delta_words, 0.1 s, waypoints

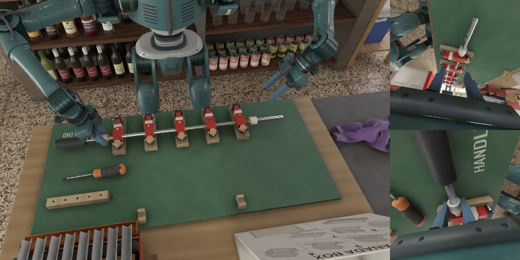R -313 788 581, 34 94 6, -16 0 99, 27. L 255 668 690, -61 79 -9, 15 0 -99, 44. Base. Camera 1655, 0 79 62, 100 0 0

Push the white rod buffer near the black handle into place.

R right 1 tipaway 0 open 19 L right 0 tipaway 0 B500500500
